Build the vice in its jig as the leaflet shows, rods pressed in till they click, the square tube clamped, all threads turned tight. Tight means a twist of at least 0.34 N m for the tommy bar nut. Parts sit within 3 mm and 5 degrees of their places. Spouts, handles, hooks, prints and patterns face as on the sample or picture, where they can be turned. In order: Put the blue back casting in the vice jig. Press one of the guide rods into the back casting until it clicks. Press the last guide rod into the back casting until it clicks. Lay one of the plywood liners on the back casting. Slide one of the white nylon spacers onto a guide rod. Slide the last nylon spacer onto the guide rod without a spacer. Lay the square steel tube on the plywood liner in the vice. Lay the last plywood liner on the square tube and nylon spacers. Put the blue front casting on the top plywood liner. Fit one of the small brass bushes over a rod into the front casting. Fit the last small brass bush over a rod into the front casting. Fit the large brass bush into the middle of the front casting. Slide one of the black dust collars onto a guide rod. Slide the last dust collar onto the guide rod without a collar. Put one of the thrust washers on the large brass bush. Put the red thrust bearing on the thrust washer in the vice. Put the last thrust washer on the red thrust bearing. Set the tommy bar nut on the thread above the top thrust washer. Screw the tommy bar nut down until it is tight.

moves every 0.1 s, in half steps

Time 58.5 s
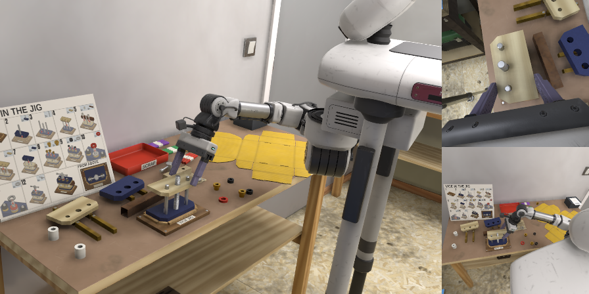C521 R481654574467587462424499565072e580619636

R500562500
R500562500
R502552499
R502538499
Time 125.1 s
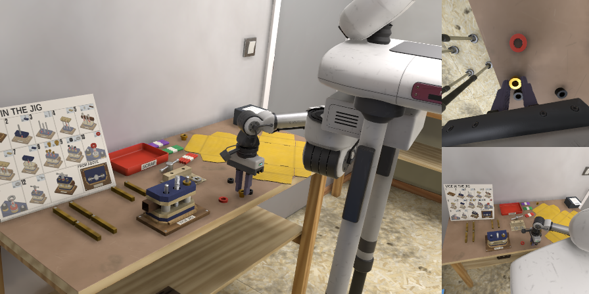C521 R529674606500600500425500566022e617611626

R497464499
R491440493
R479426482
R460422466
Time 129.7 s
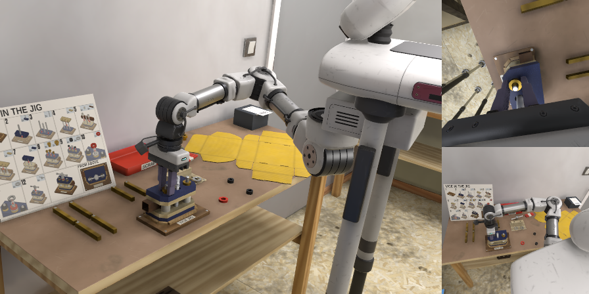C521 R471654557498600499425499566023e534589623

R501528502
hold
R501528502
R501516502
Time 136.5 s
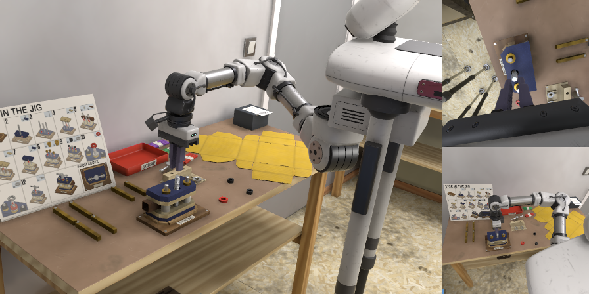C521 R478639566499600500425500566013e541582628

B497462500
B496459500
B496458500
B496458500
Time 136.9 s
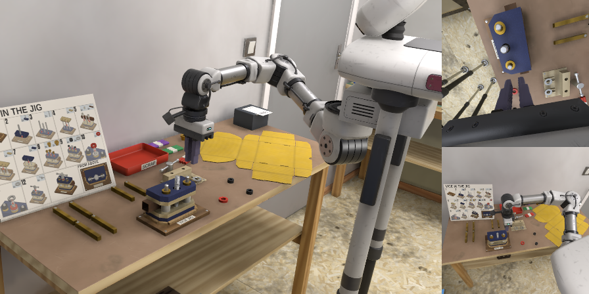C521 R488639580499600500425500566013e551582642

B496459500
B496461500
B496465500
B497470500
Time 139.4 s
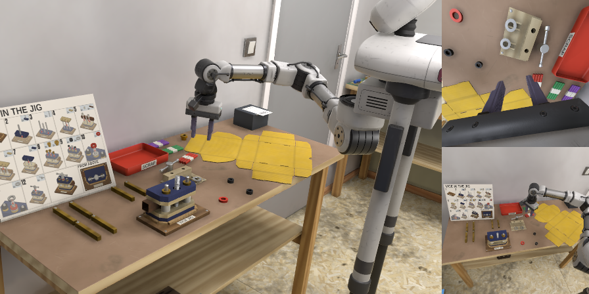C521 R492645644497600508401496516043e577592670

R476522609506462500500
R476522609506462500500
R475522607507462502500
R475522607507462502500
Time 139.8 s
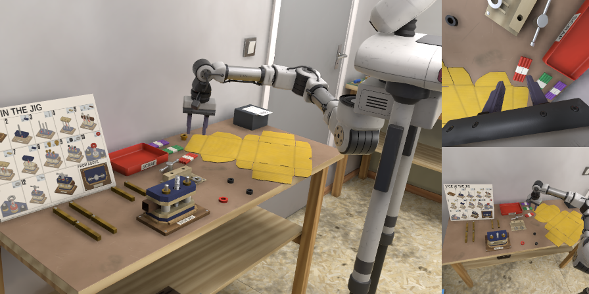C521 R487649667495599511401496489043e579597672

R473522608507462502500
R473522608507462502500
R473522608507462502500
R475522607507462502500
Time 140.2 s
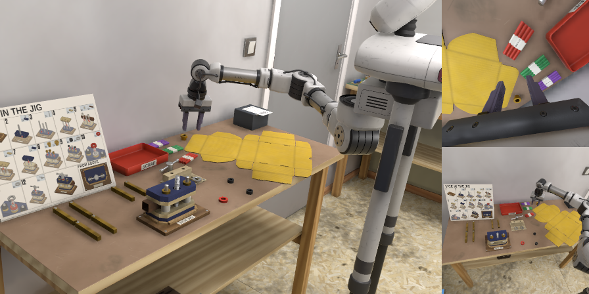C521 R482654690491599513407497463043e577601672

R475522607507462502500
R473522608507462502500
R473522606509464501500
R475524594507466502500
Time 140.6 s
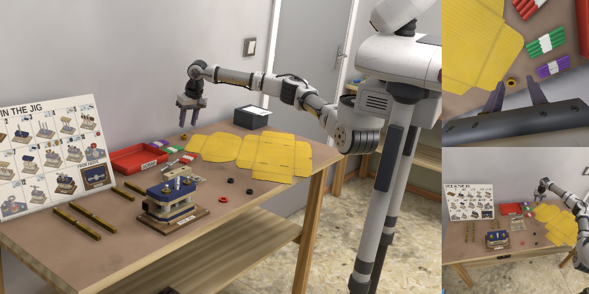C521 R478659712488598515420499440043e570605670

R477526578506472500500
R484526550504482501500
R490524525503490501500
R495514510
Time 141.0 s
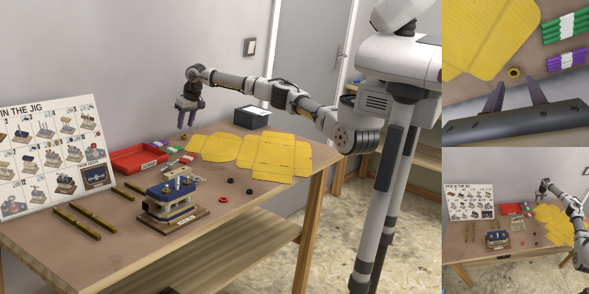C521 R475664721486598515428500431043e561609666

hold
hold
hold
hold
hold
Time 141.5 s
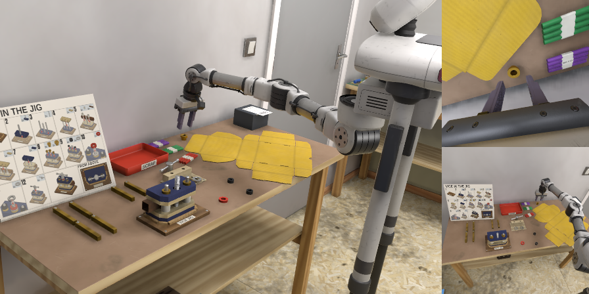C521 R475664721486598515428500431043e561609666

R501510502
R501522504
R501536504
R501542502
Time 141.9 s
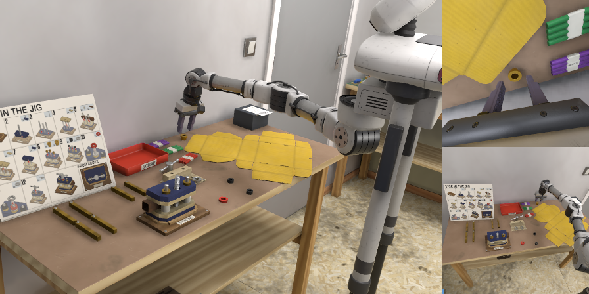C521 R475669722486598515428500431043e561611666

R500538500
R500526500
R500514500
hold
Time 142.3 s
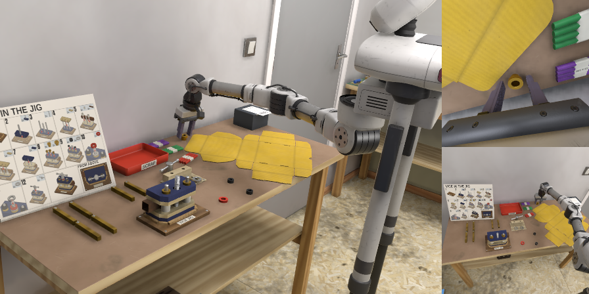C521 R476674722486598516428500431043e561614666

hold
R500500500500500500460
R500500500500500500460
R500500500500500500460
hold
R500500500500500500465
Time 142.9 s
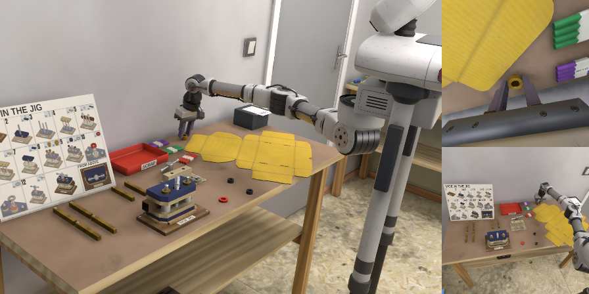C521 R475674722486598516428500431028e561614666

hold
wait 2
R500486494500502500500
R500472483500504500500
R502464459500510500500
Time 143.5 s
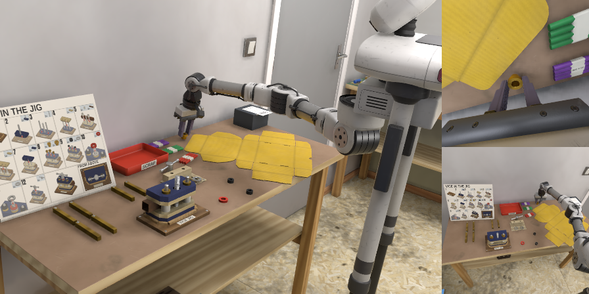C521 R475672721486598516427500432028e562613667

R503466433500518500500
R503470408500524500500
R504474394497528499500
R503474392497530499500
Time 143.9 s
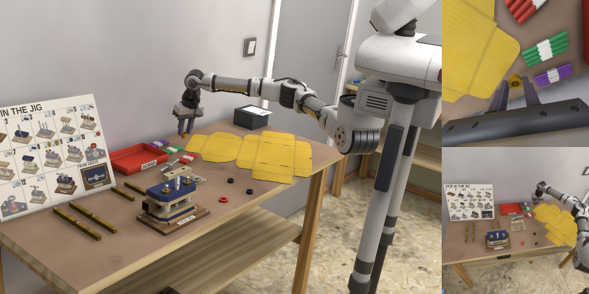C521 R476665704488598518417500444028e570607670

R503474392499530498500
R503474390500530500500
R502476389498530501500
R503476390498530501500e485486493
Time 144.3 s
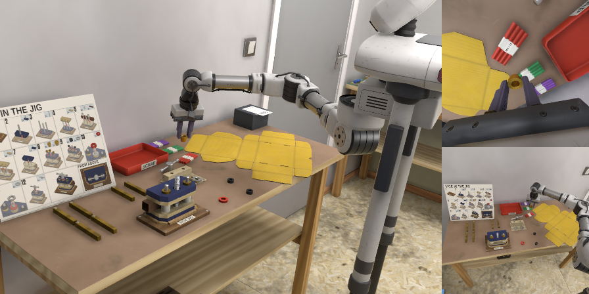C521 R476660681492598520407500463028e571602670

R502476389499530498500
R503476390499530498500
R503474390500530500500
R503474390498530501500
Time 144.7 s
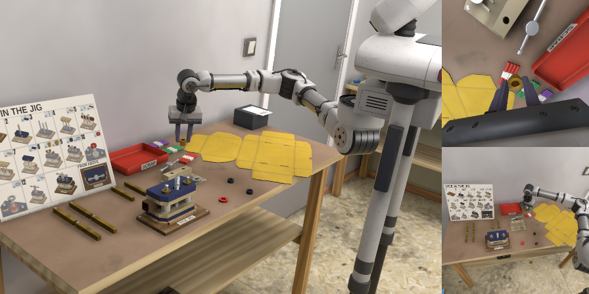C521 R476655658496598521401500484028e566598667

R503474390498530501500
R503476392500530500500
R503476390500530500500
R503474390499530498500
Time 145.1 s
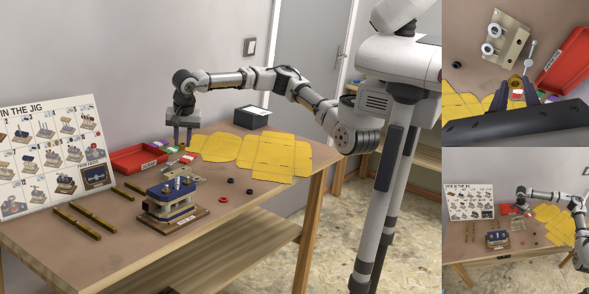C521 R477650636500598521400499505028e558594662

R501474391499530498500
R501476391500530500500
R503476392500530500500e448492455
R503474390498530501500
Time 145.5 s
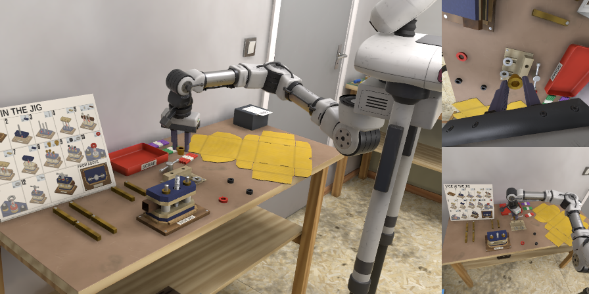C521 R477645613505598520404500526028e547591653

R503476390498530501500
R501476391500530500500
R503476390500530500500
R503476390500530500500
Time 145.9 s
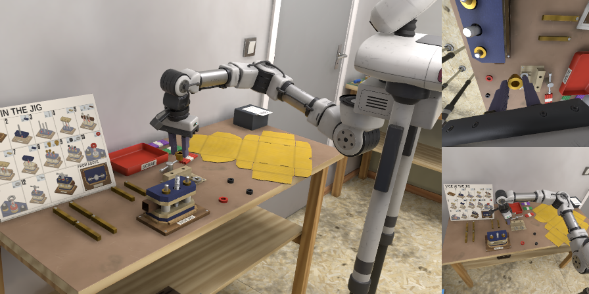C521 R477640593509598519410500544028e537588641

R501476393500528500500
R500482402500526500500
R501492416500522500500
R500504442500516500500
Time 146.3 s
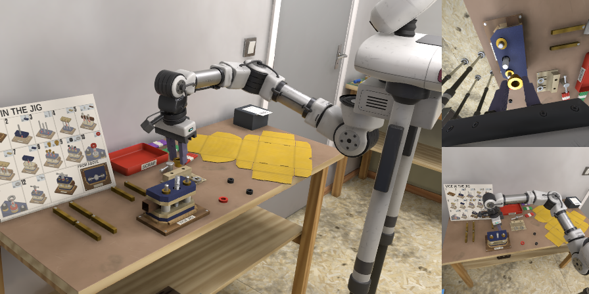C521 R478636569513598516422500562028e529586628

R501512468498510501500
R502510487
R501504496
hold
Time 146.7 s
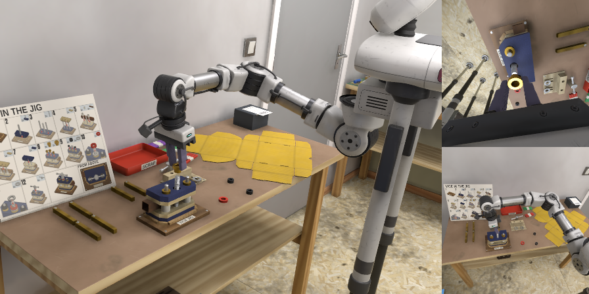C521 R478638565513598515425500566028e527587625

hold
hold
R501504502
R500510500
R500512500501500502500
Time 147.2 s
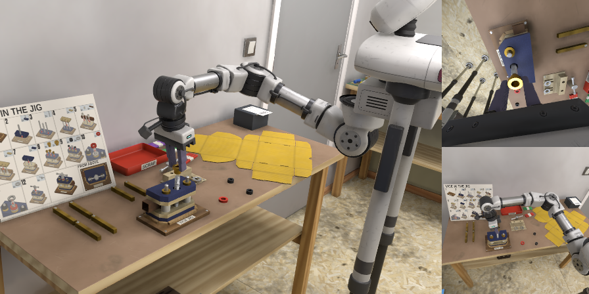C521 R478639565513598515425500566028e527587626

R502512499
R502512499
R500512500
R500510500
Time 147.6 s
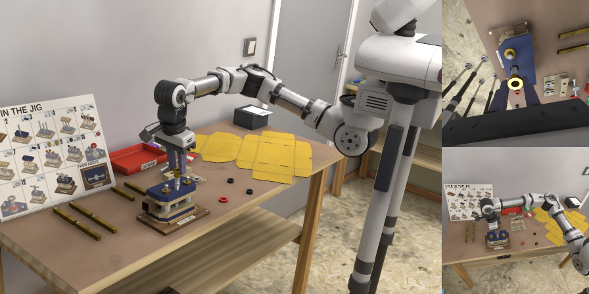C521 R478641565512598515424499566028e527588626

R500510500
hold
hold
hold
R500512500
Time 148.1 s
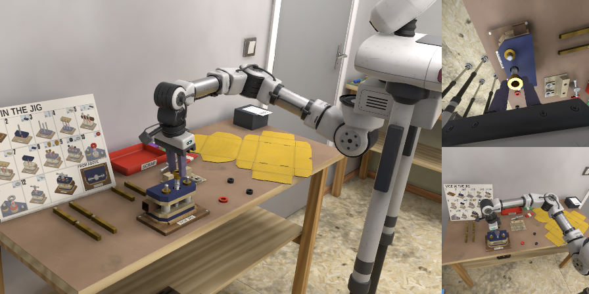C521 R478642565512598515424499566028e527589626

R500526500
R500534500
R500534500
R500528500
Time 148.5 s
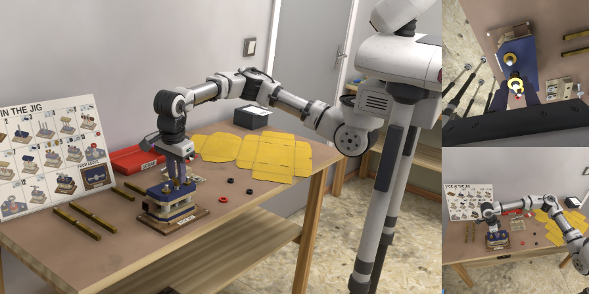C521 R478648565512598515424499566028e526592627

R500522500
R500516500498500501500
R500514500
hold
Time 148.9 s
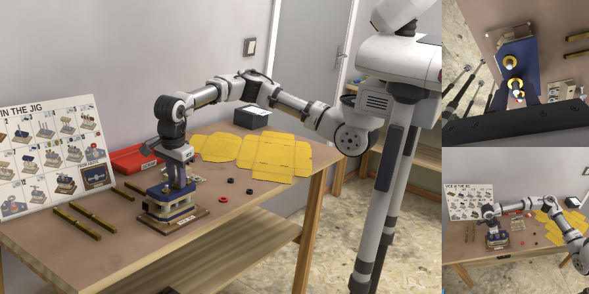C521 R478651565512598515425499566028e526593627

hold
hold
R498502501
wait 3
R500500500
hold
hold
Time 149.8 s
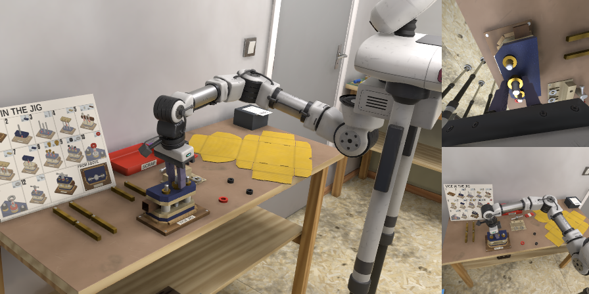C521 R478651565512598515424500566028e526593627

hold
R500500500500500500511
hold
hold
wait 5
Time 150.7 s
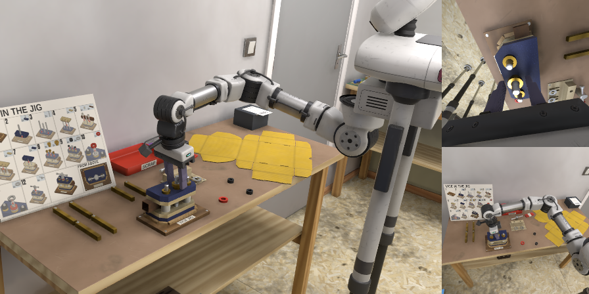C521 R478651565512598515424499566039e526593627

R500502500497500503500
R500504500493500505500
R500500500490500508500
R500492500487500511500
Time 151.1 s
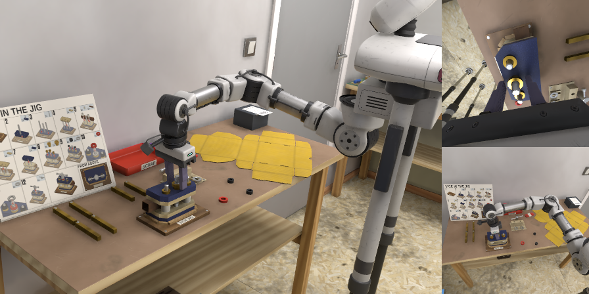C521 R478651565508599510424500566039e528594630

R500488500486500514500
R500488500485500512500
R500492500488500509500
R500494500493500505500
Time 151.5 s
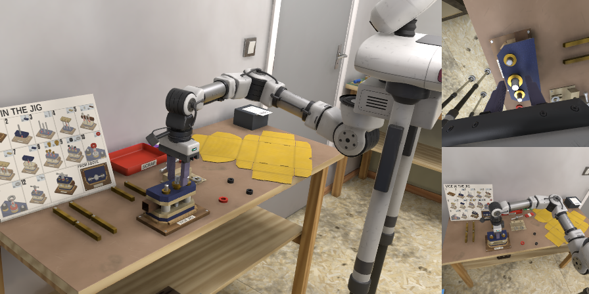C521 R478649565501600501425500566039e531594636

R499496498497500503500
hold
hold
R501500502500500500479
hold
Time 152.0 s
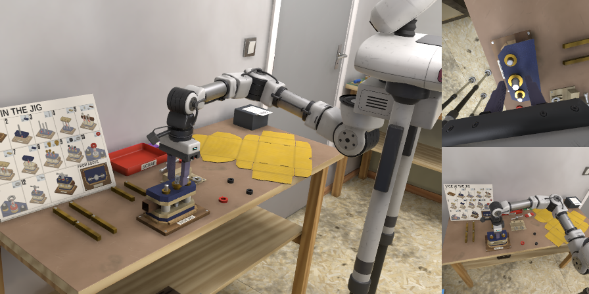C521 R478649565499600500424499566039e532594637

R500500500
hold
hold
hold
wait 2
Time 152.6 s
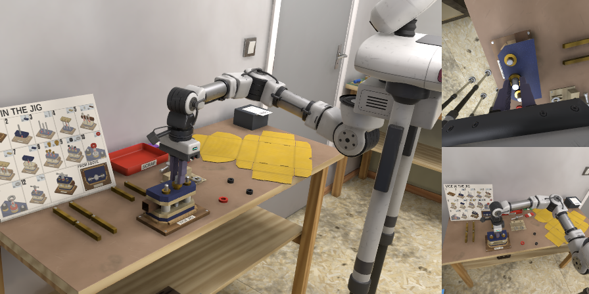C521 R478649565499600500424499566018e532594637

R500508500
R500514500
R500516500
R498518501
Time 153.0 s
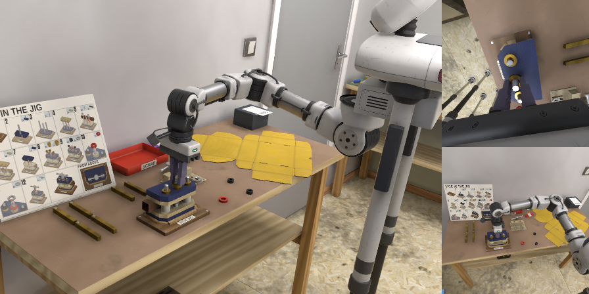C521 R478650565499600500424499566018e532595637

R498524501
R498528501
R500532500
R500536500
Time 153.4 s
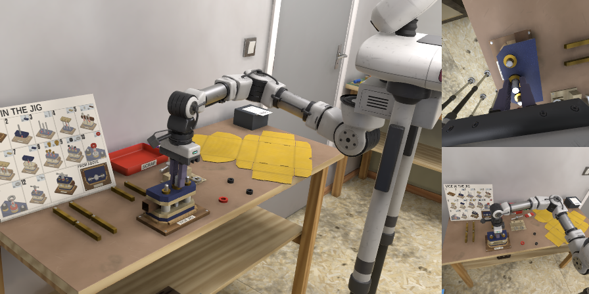C521 R478652565498600500424499566018e532595637

R500538500
R498538501
hold
hold
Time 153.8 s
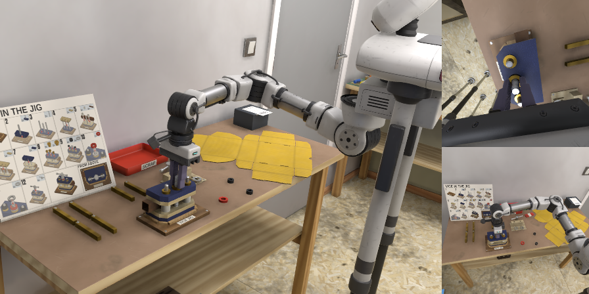C521 R478652565498600500424499566018e532596637

R500530500
R500522500
R500514500
R500508500
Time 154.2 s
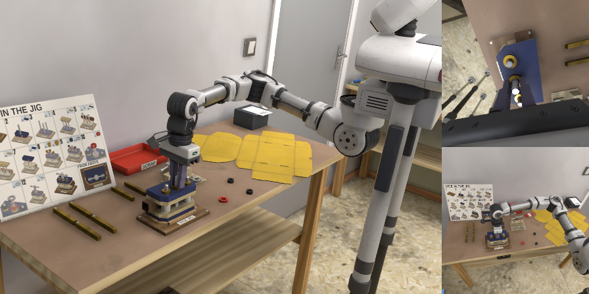C521 R478652565499600500424499566018e532596637

R500506500
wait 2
R500490500
R500472500
R501448502
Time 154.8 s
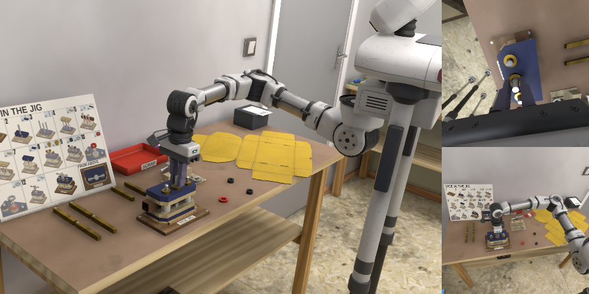C521 R478650565499600500424500566018e532594637

R510436509500500500518
R535456532
R562488554
R577518566
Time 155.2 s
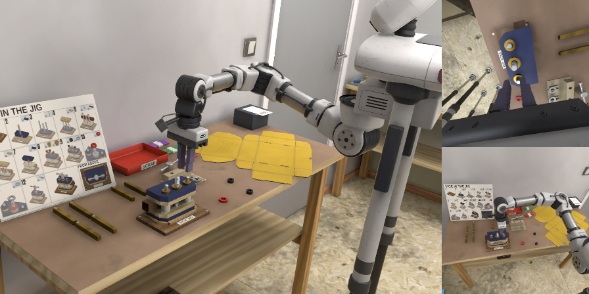C521 R484641571499600500424499565026e538590643

R580534567
R580542567
R580544569
R580544567e581530564
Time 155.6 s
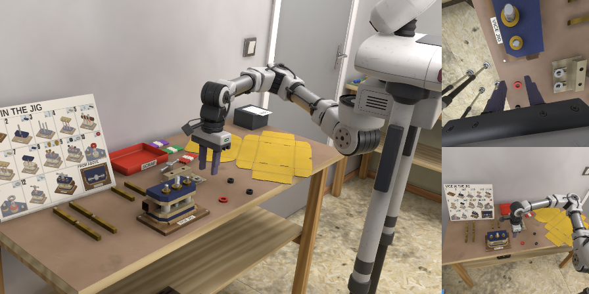C521 R501649585499600500424499566036e554593659

R580542567
R580542567
R580542567
R580542567
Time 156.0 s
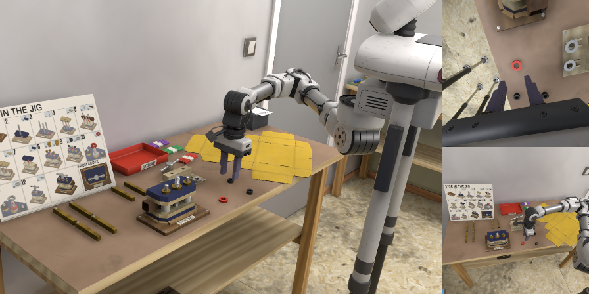C521 R517658599499600500424499566036e573599670

R576542564
R567542556
R555540546
R537536531
